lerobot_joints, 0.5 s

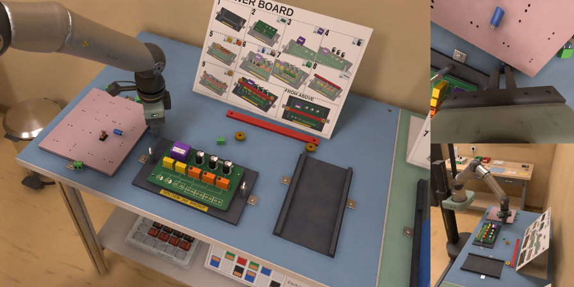R joints 26 44 4 87 -3 49 32, 582 -229 5, 1 1 -100, 80 60 1, 12. Torso joints 503. Base. Camera -4 -616 760, 61 22 -76, 40 -91 6
{"j1.pos": 26.0, "j2.pos": 44.1, "j3.pos": 4.2, "j4.pos": 87.0, "j5.pos": -3.0, "j6.pos": 48.7, "j7.pos": 32.1, "grip.pos": 11, "t1.pos": 503.1, "forward.pos": 0.0, "left.pos": 0.0, "turn_left.pos": 0.0}

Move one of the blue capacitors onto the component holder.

{"j1.pos": 24.1, "j2.pos": 41.4, "j3.pos": 2.4, "j4.pos": 87.7, "j5.pos": -1.5, "j6.pos": 49.9, "j7.pos": 38.4, "grip.pos": 0, "t1.pos": 503.1, "forward.pos": 0.0, "left.pos": 0.0, "turn_left.pos": 0.0}
